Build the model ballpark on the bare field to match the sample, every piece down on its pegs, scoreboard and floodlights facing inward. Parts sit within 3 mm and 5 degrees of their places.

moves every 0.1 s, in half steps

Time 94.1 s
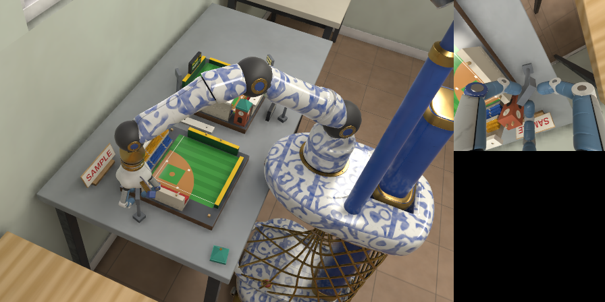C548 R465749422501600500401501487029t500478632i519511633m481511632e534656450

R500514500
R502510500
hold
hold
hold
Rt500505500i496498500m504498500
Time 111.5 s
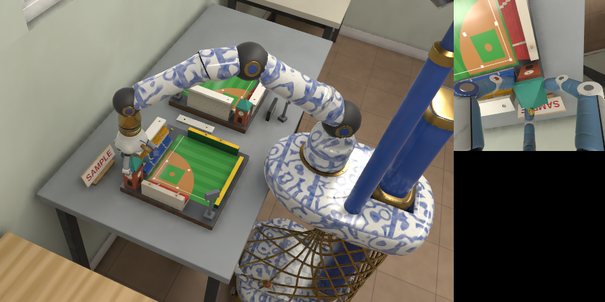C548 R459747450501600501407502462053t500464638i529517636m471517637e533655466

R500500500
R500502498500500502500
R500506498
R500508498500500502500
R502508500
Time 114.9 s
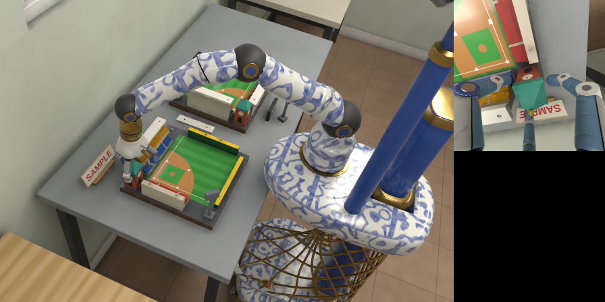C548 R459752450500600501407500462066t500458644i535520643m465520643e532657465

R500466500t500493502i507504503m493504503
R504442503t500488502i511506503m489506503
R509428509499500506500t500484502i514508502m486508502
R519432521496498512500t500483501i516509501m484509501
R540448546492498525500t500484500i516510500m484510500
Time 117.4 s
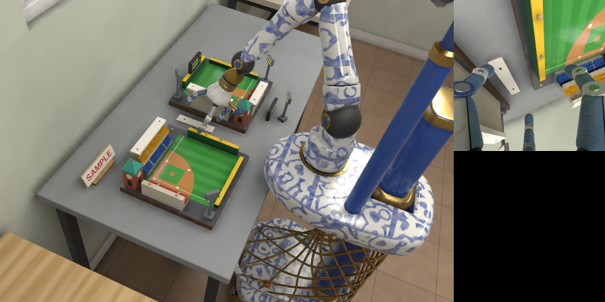C548 R509752513457590490418457463128t500428647i563536647m437535647e585631514

R498532502500502500500
R500530502
R500526500
R500526500
R500528500
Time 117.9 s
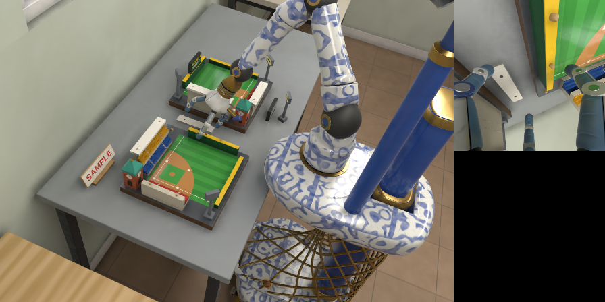C548 R508760514457590491418457463128t500428647i563536647m437535647e581636517

R500524500
R502520500
R500514500
R500508500
R500504500
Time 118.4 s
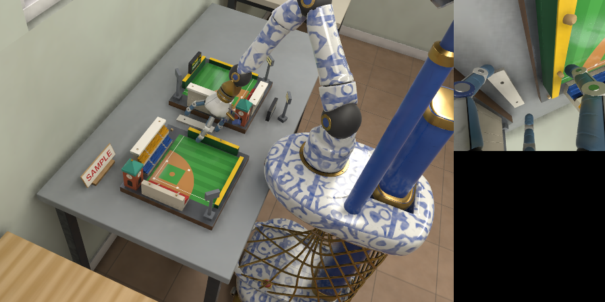C548 R508765514457590491418457463128t500428647i563536647m437535647e578639520

hold
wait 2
R498500502
R493500503
R485500506
R479498507
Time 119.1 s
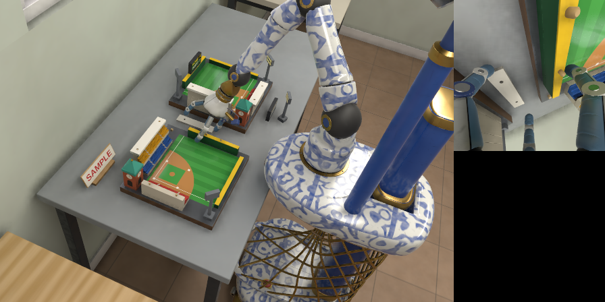C548 R507765514457590491418457463128t500428647i563536647m437535647e577640520

R473498508
R468500510
R464500511
R462500513
R460500514
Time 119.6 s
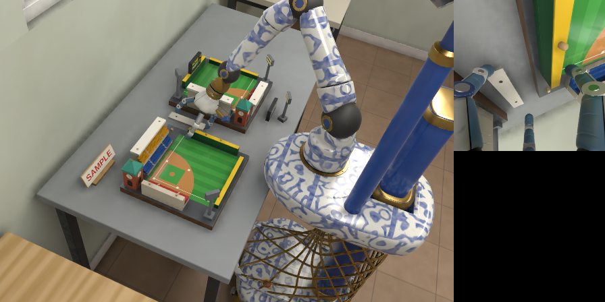C548 R498765517457590491418457463128t500428647i563536647m437535647e572642520

R458500514
R458498514
R458498514
R460500514
R460500512
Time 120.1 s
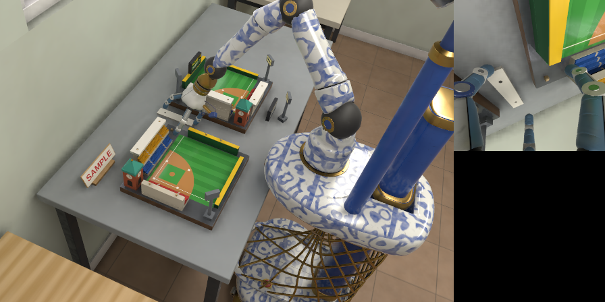C548 R487765521457590491418457463128t500428647i563536647m437535647e566646519

R464500513
R468500511
R472500510
R475498508
R481500505
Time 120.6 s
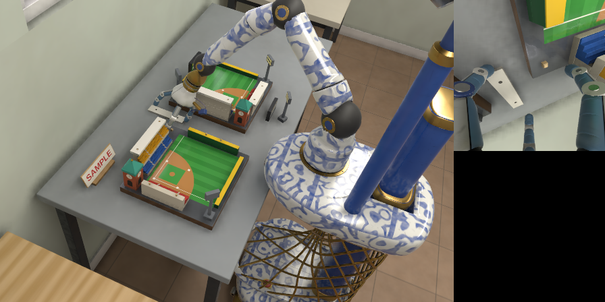C548 R479765523457590491418457463128t500428647i563536647m437535647e561650519

R485498506
R495492503
R504484503
R506472501
R504466501
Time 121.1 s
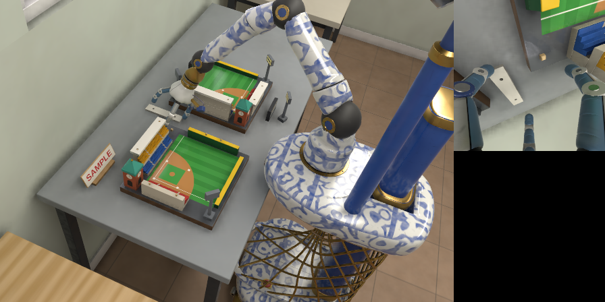C548 R478762524457590491418457463128t500428647i563536647m437535647e562648518

R502476500
hold
hold
hold
R495494503501518496500t500505500i497498500m504498500
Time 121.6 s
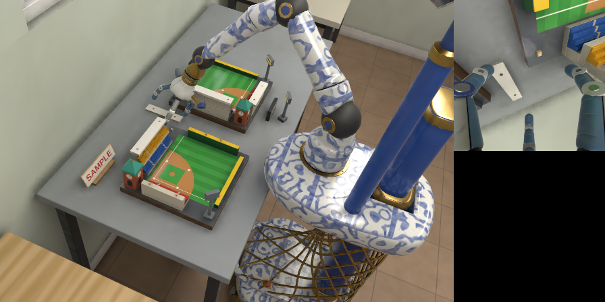C548 R478759524457590491418457463128t500428647i563536647m437535647e563647518

R489488504501538492500t500511500i492495500m509495500
R486488502502562488500t500511500i491495500m510495500
R487492504500582484500t500508500i491495500m510495500
R487494506496592483500t500505500i491495500m510495500
R487494506494596483500t500504500i491495500m510494500
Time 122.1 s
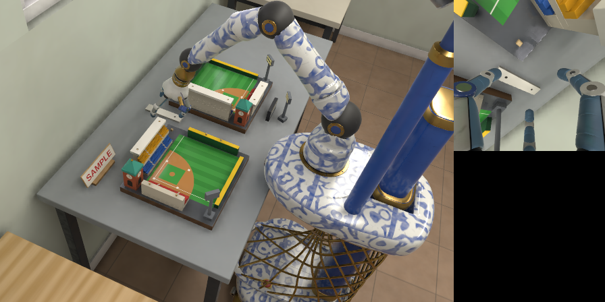C548 R475758526468594511407467516102t500440647i551530647m450529647e549642495

R489498508492596483500t500505500i491495500m510494500
R487498508490596484500t500506500i491494500m510494499
R489500508488596488500t500508500i491494498m510494494
R489502508485596490500t500508500i490494494m510494490
R490504511485596494500t500508500i490494490m505497494
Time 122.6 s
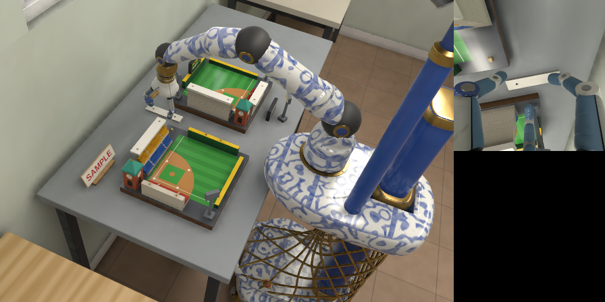C548 R473757528496599515459485590069t500451647i536520644m467519640e536654481

R490506513482594497500t500510495i495497494m503498495
R491506517482594501500t500512490i497498495
R491510519483588504500t500506497i497499498m504498497
R492516527487570504500t500504502i493496496m507496497
R493520535491548505500t500501499i500500499m500501500
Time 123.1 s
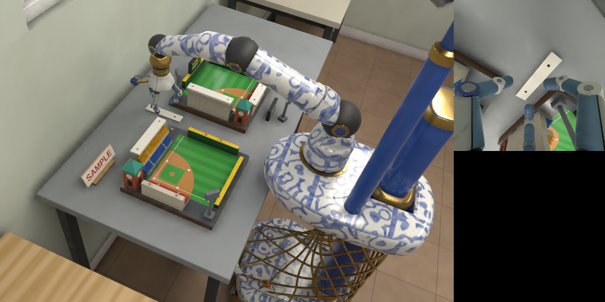C548 R471760533501600501531499595052t500462643i528516636m473516636e531666487

R500524544497524504500t500503497i500500499m500500501
R506526543t500503496i498499499m502499499
R504516529t500500497i502501501m498501501
Rm498501500
Rt500499498i503502501
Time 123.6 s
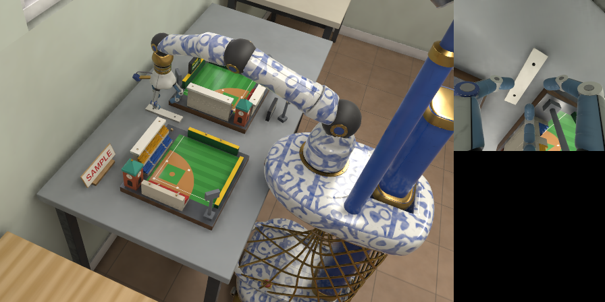C548 R471765540500600500537500593053t500465637i530517637m471517637e531672493

R500500498500500500500m498501500
R502500500
hold
R500506500
R498516500
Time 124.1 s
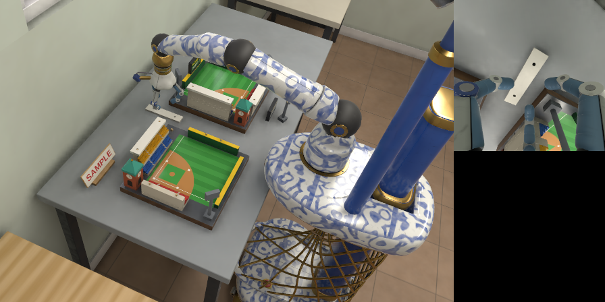C548 R471766540500600500537500593055t500465637i531518637m469518637e530672493

R498524500
R500528500498500500500
R500530500
R500532500
R500528500
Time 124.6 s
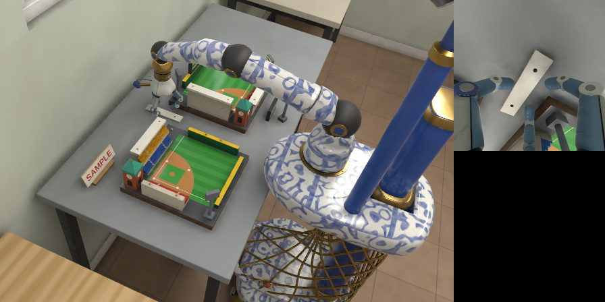C548 R471773540501600499537501593055t500465637i531518637m469518637e529677495

R500522500
R500516500
R500508500
R500502500
hold
hold
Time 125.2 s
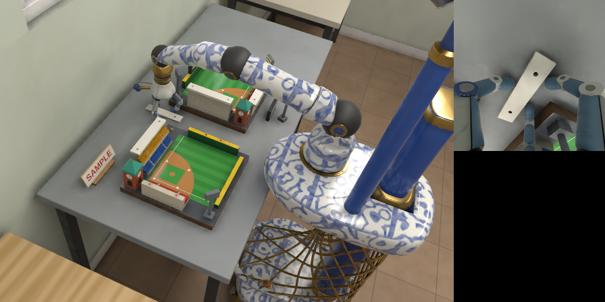C548 R471776540501600499537501593055t500465637i531518637m469518637e529680495

R500504500t500506496i495497496m505497496
R500508500t500512496i490494496m510494496
R500508500i490494497m510494497
R500504500t500501501i498499500m502499500
Rt500497501i502499499m498499499
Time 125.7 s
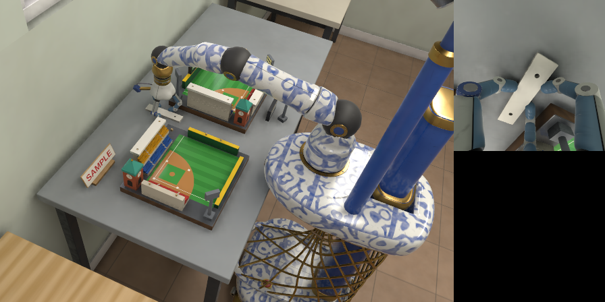C548 R471777540500600499537501593041t500470634i523515634m477515634e529680495

Rt500499500i500497498m500497498
Rt500501500
Rt500504497i496496497m504496497
Rt500505497i497497498
Rt500507496i496496498m505496498
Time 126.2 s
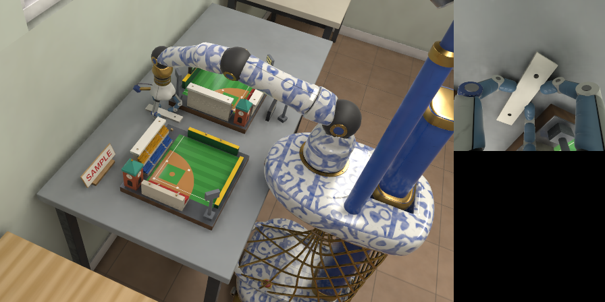C548 R471778540500600499537501593040t500470633i523514632m477514632e529680495

Rt500506498i495496498m505496498
hold
R500486500
R500462498
R501432492
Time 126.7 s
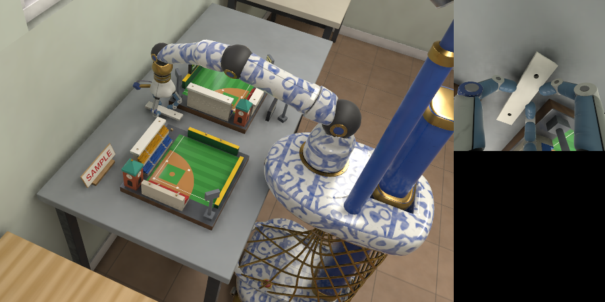C548 R471774540500600499537501593037t500470633i520514631m480514631e529678495

R503406480
R503394464502500500500
R506396446i499496499m501496499
R508404430502502498500
R508414416503502496500
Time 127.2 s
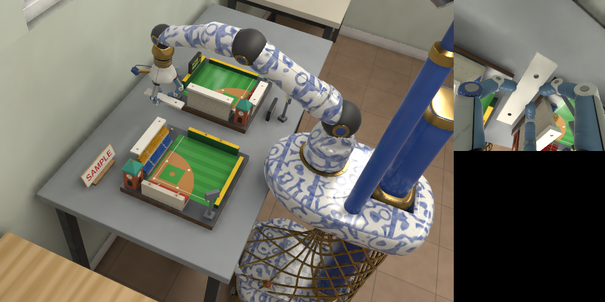C548 R472747527499600501538499592037t500470633i520514631m480514631e534658484

R508426404
R509438394503500496500
R510450390
R509460384503500496500
R511470382
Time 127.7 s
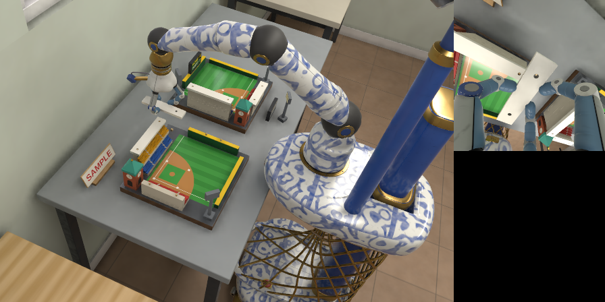C548 R475733499501600504538496592037t500470633i520514631m480514632e542643466

R512478378503502496500i500495499m500495499
R512486378e526482433
R510494378
R512504378500500498500
R511514380
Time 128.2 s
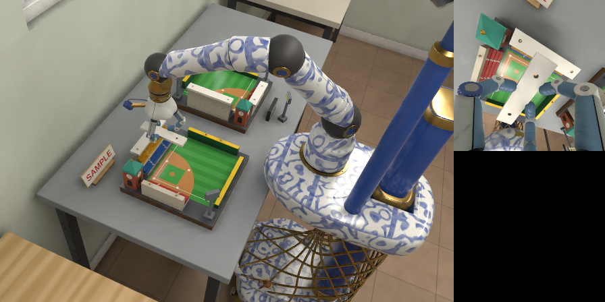C548 R478731467502600505539494592037t500469633i520513631m480513632e549637449

R511524382500500498500
R511538386
R509552398
R509568412500500500500
R507572436
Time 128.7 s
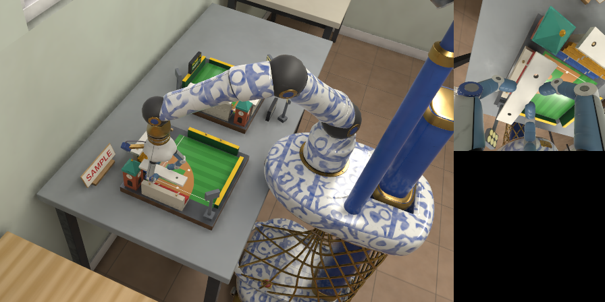C548 R481745440503600506539493592037t500469633i520513631m480513632e550642436

R505564464
R502542486
R501518496
hold
hold
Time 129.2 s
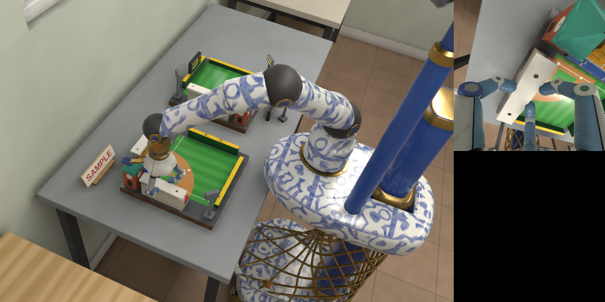C548 R481752437503600506539493592037t500469633i520513631m480513632e548646433

R500500502498500502500
R499504504492498503500
R499506504487496504500
R497508504490498503500
R500510502
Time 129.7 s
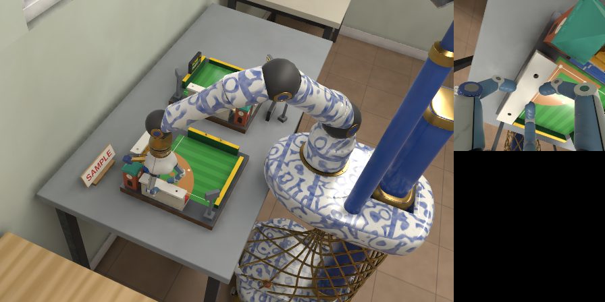C548 R480754438501600499538500593037t500469633i520513631m480513632e547645436

R500512500498500500500
R502510500
R500506500
R500504500
R500506500
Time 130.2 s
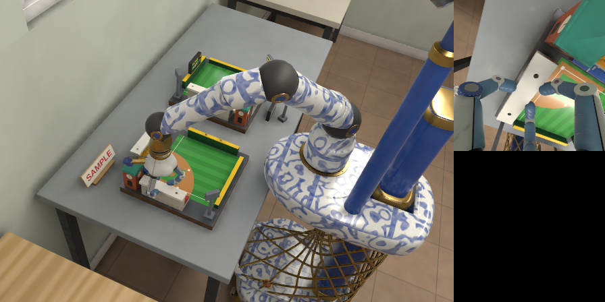C548 R481756438501600499538501593037t500469633i520513631m480513632e546646436

R500506500
R500508500
R500508500
R500508500
R500500500
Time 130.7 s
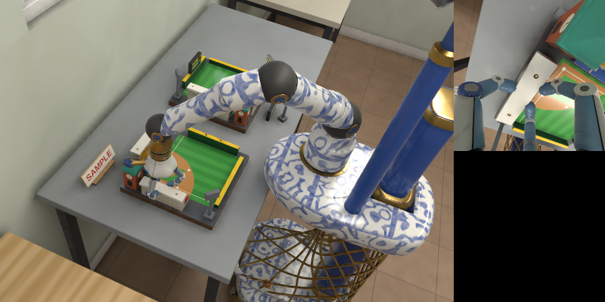C548 R481757438501600499538501593037t500469633i520513631m480513631e546647436

R500498500
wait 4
R500500500t500504498i500497499m500497499
R500502500t500501500i500499500m500499500
Rt500499500i501500500m499500500
Rt500498502i502501500m498501500
Rt500499502i503501500
Rt500498504i503501500m497501500
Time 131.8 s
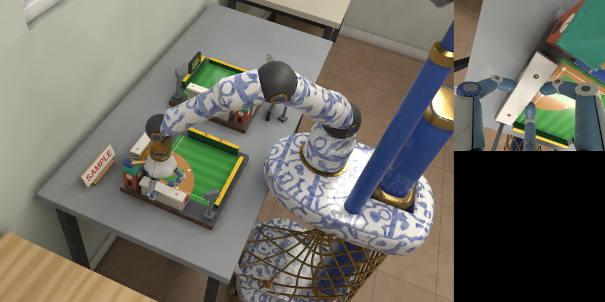C548 R481758438501600499538501593041t500467635i522514631m478514632e546647436

Rt500496506i508504504m492504504
Rt500495505i507503505m492504505
Rt500497501i506502504
R502494502t500502497i499498498m501498498
R502468502t500513493i492495497m508494497
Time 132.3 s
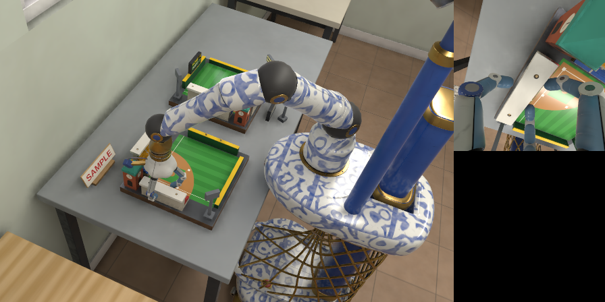C548 R481757438501600499538501593054t500463639i529517636m471518636e546647436

R503440507500502500500t500514494i491494497m509494497
R514436526500508500500t500503496i500500501m500500501
R531450553500516500500t500494499i498499499m502499499
R545462579500524500500t500498499i497499499m503498499
R555468593500528500500t500503500i498499499m502499499
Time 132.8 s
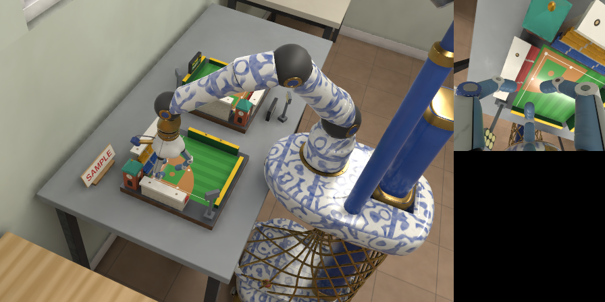C548 R486744448500600498547501588039t500469633i522513633m477513633e554636441

R562472600500528498500t500500501i496498498m504498498
R566476603502528498500t500498500i499499500m501499500
R568482603502528498500t500502499i499499500m501499500
R572484600500526498500t500503499m501500500
R575486598500524498500t500506498i497498498m504498498
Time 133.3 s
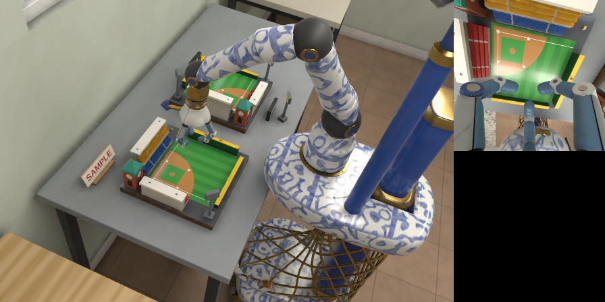C548 R501739472500600498566501575033t500472633i520512632m480511633e564626452

R577486598502524498500t500504500i499500500m501500500
R579488596502524498500t500502499i498499499m502498499
R581490595502524498500t500501501i501501501m498501501
R584490591500522498500t500501501
R586492589500522498500t500501501
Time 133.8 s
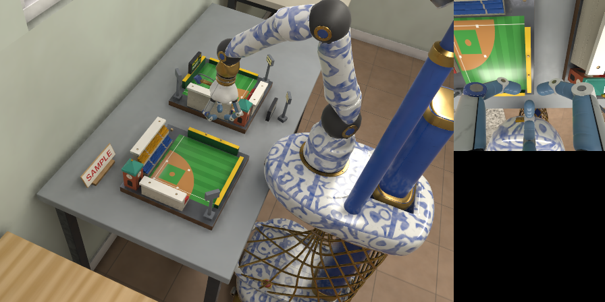C548 R524735500499600499582501557029t500477632i519511632m481511632e574620463

R589494586502522498500
R591494584502522498500
R595494581502522498500
R598496577502522498500
R600498573502522498500
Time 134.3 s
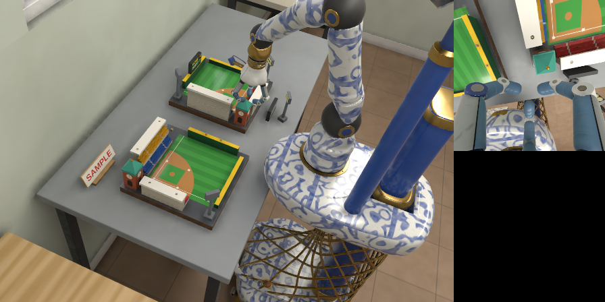C548 R548733521499600499592501540029t500477633i519511632m480511632e583617471

R603500572500522498500
R605504568501522496500
R606506562503524496500
R607512556502524498500
R602518549502522498500
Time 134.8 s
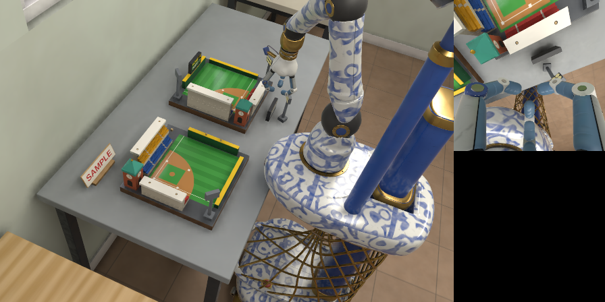C548 R576735538499600499598501520029t500477633i519511632m480511632e585617479

R577528538502518498500
R549532523500512498500
R525522512
R508508503
R500500498502500498500
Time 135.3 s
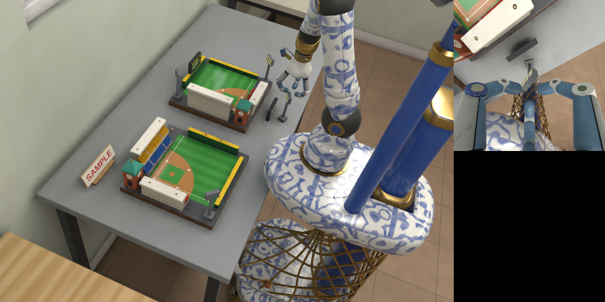C548 R588740544499600499599501511029t500477633i519512632m480511632e581620487

R500500500
hold
hold
R501506504500504500500
R503514508500508500500
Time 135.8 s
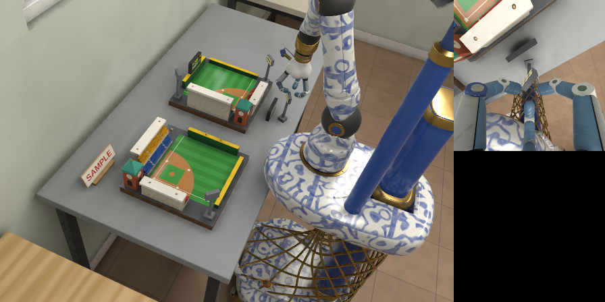C548 R588741544500600500600500509029t500477633i519512632m480511632e580620487

R501520510502508500500
R501524506
R502528502500502500500
R502530502
R500526500
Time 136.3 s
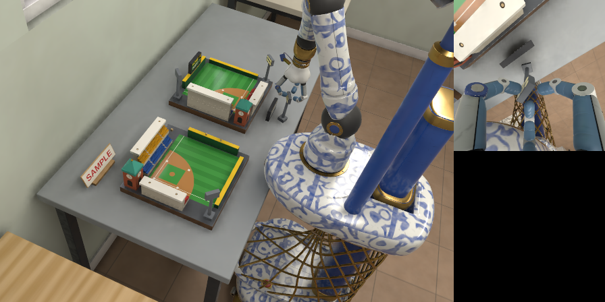C548 R588748545500600500600500506029t500477633i519512632m480511632e576624493

R500522498
R500514500
R500508500
hold
R500500500
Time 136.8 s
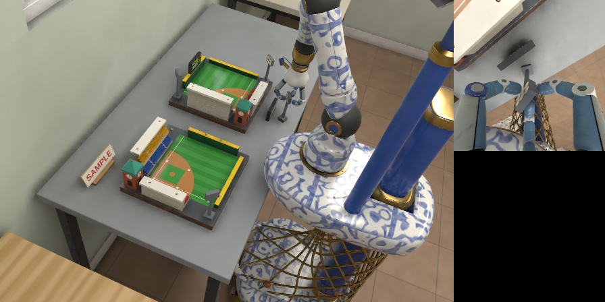C548 R588751545500600500600500506029t500477633i519512632m480511632e575625496

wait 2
R500500500t500503500i498499500m502499500
Rt500505500i496497500m504498500
Rt500505500
Rt500504500i496497500m504498500
Rt500504500i496498500m504497500
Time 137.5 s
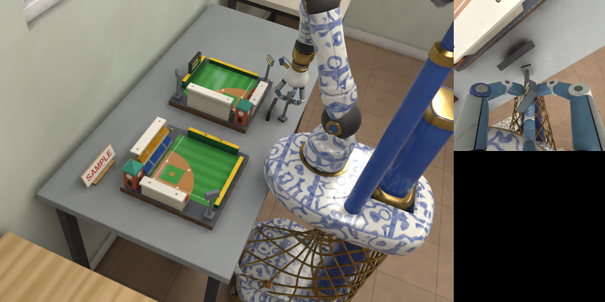C548 R588751545500600500600500506021t500482633i516509632m484510632e575625496

Rt500499500i496498500m504497500
Ri501500500m504497500
Rm505497500
Rt500502499i499499499m501499499
Rt500505497i495497497m502498497
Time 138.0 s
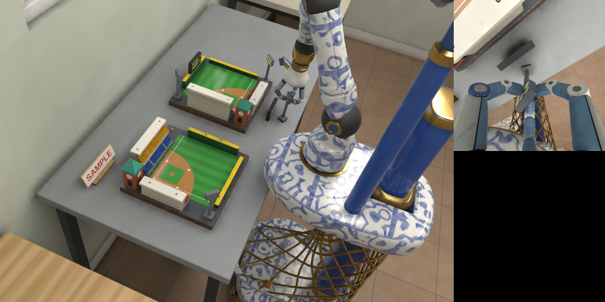C548 R588751545500600500600500506017t500481633i515508633m489507633e575625496

Rt500507497i492495496m504497496
Rt500506497m505496496
Rt500506497
hold
Ri499495498m502495497
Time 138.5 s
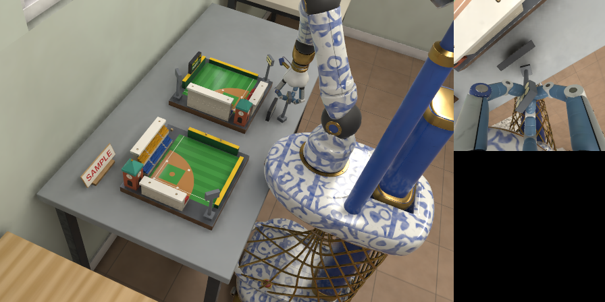C548 R588751545500600500600500506011t500483632i509507631m491507631e575625496

hold
hold
R500474500
R498444500
R492412497500498500500m501494498
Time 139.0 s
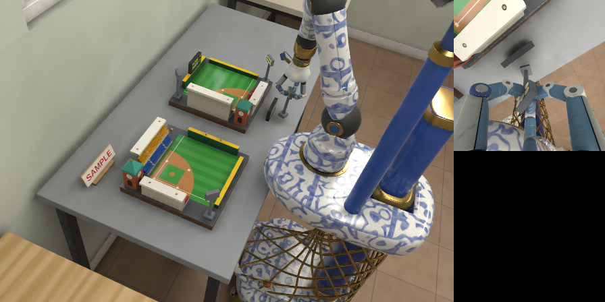C548 R588746545500600501600500506011t500483632i509507631m491507631e577623491

R482396495500492500500
R465394491500482498500
R448402484498472498500i500494499m500494498
R432416480498464498500
R420432478498458498500
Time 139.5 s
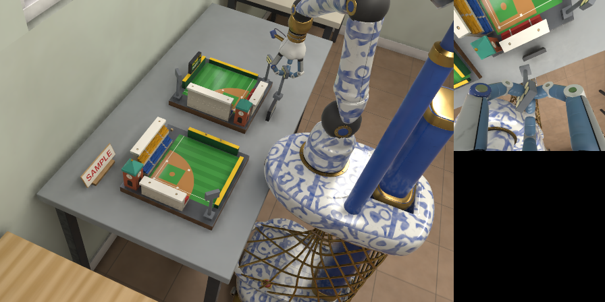C548 R576719542501600502596499528011t500483632i509507631m491507631e597614475

R411446475498454500500
R405458472498452500500
R403470472498450500500
R401480471498450500500
R399488469500448500500
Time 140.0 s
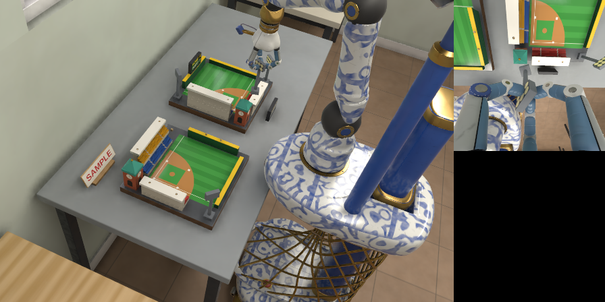C548 R550710534502600501574498567011t500483633i509507631m491507631e594614473

R401494469500448500500e438510485
R401500469500448500500
R399506469500448500500
R399512469500448502500
R401516471500450502500
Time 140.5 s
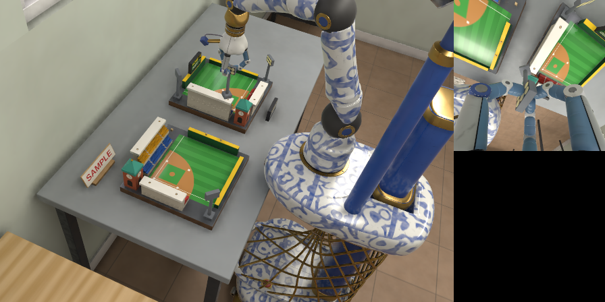C548 R524711526502600502535497594011t500483633i509507631m491507631e577618469

R401522471500450502500
R401528469500450502500
R403534470502450502500
R405540472502450502500
R407550472500452502500
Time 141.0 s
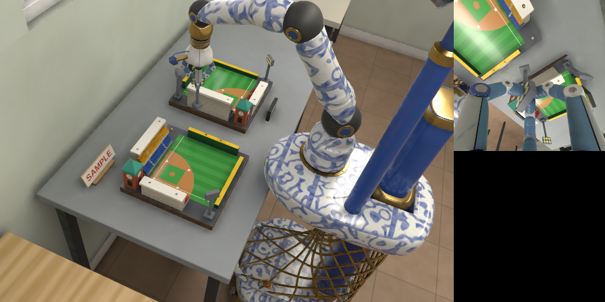C548 R499720518501600503490497599011t500483633i509507631m491507631e560627469

R411558475500456502500
R423570477502462502500
R436576481502468502500
R458572486500478502500
R479558493500488502500
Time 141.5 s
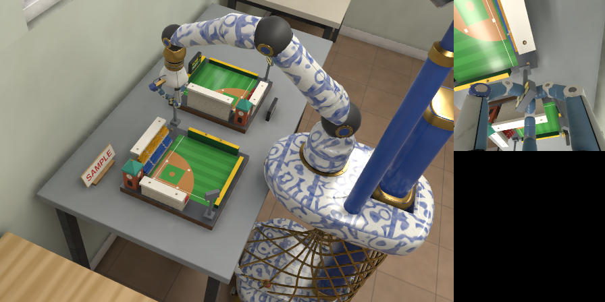C548 R483736512500600503464497593011t500483633i509507631m491506631e545639471

R494532499
R500510500t500507495i501494498
hold
R500500500500500502500
Rt500506497i496497497m503497497
